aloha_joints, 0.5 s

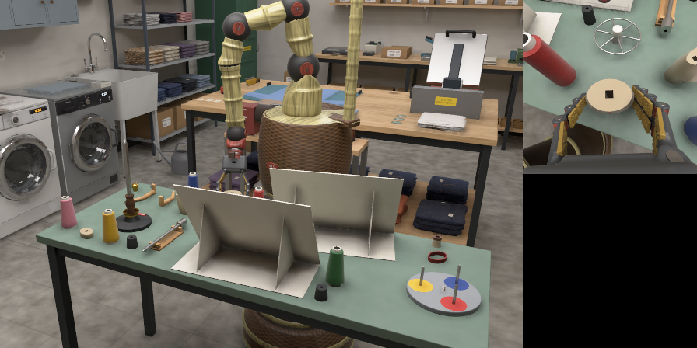R joints 36 11 86 88 109 37 -7, 369 -51 31, 43 39 -82, 66 -75 -1, 89. Torso joints 371. Base. Camera 1533 1287 805, -66 -67 -35, -71 70 1
[0.629, 0.194, 1.495, 1.535, 1.894, 0.641, -0.124, 0.68, 0.371, 0.000, 0.000, 0.000]

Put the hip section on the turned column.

[0.629, 0.053, 1.394, 1.727, 1.829, 0.626, -0.043, 0.60, 0.371, 0.000, 0.000, 0.000]
